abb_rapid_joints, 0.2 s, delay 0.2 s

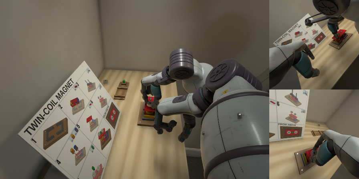R joints 36 14 -24 120 -13 -113 55, 627 -161 95, 1 0 -100, 78 -62 1, 12, tips 22 36 153, 23 82 154, 9 55 79. L joints 82 47 -81 137 35 -87 77, 521 59 153, 0 0 -100, -98 18 0, 29, tips 22 -24 154, 22 -92 155, 9 -54 92. Torso joints 525. Base. Camera 523 478 570, 22 -81 -54, -96 -27 0
T_ROB_R: MoveAbsJ [35.8,14.1,-24.4,120.3,-12.8,-113.0,54.8], vmax, fine, tool0;
T_ROB_R: g_MoveTo 12.5;
T_ROB_R: Set_thumb [21.6,35.6,152.7];
T_ROB_R: Set_index [23.0,81.6,154.2];
T_ROB_R: Set_middle [8.6,55.4,79.2];
T_ROB_L: MoveAbsJ [81.5,47.3,-81.4,137.4,35.1,-87.0,76.8], vmax, fine, tool0;
T_ROB_L: g_MoveTo 28.8;
T_ROB_L: Set_thumb [21.8,-23.7,153.5];
T_ROB_L: Set_index [21.7,-91.8,154.8];
T_ROB_L: Set_middle [8.7,-54.1,92.4];
Set_torso [524.6];
Set_base [0.0,0.0,0.0];

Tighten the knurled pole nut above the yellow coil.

T_ROB_R: MoveAbsJ [34.3,25.7,-21.1,123.0,16.9,-93.3,28.1], vmax, fine, tool0;
T_ROB_R: g_MoveTo 14.3;
T_ROB_R: Set_thumb [21.8,34.2,152.7];
T_ROB_R: Set_index [23.0,82.4,154.1];
T_ROB_R: Set_middle [8.6,54.8,79.9];
T_ROB_L: MoveAbsJ [81.4,47.3,-81.4,137.3,35.1,-86.9,76.8], vmax, fine, tool0;
T_ROB_L: g_MoveTo 29.4;
T_ROB_L: Set_thumb [21.9,-23.6,153.5];
T_ROB_L: Set_index [21.5,-91.4,154.8];
T_ROB_L: Set_middle [8.6,-54.7,91.9];
Set_base [-0.1,0.0,0.0];
